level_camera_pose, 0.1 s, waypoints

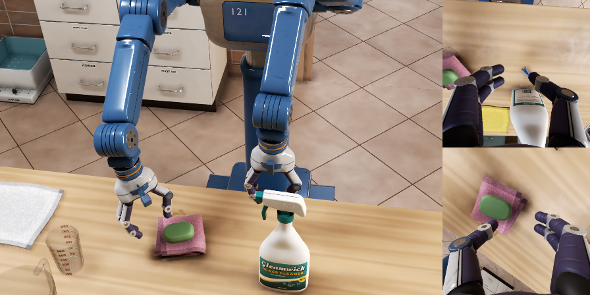R -206 1028 939, 19 98 -6, -85 13 -51, 62, tips 0 -40 146, 12 39 146, -12 39 147. L 68 987 967, 0 100 0, 98 0 -19, 40, tips 0 30 145, 12 -28 147, -12 -28 147. Camera 1113, -3 66 75, 100 5 0
R449757485519598494415513449062t500500500i500500500m500500500 L517747492500600500598500481040t500500500i500500500m500500500

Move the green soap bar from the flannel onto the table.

R453757485515599501438510422062 L517747492500600500598500481041i500499500m500500501
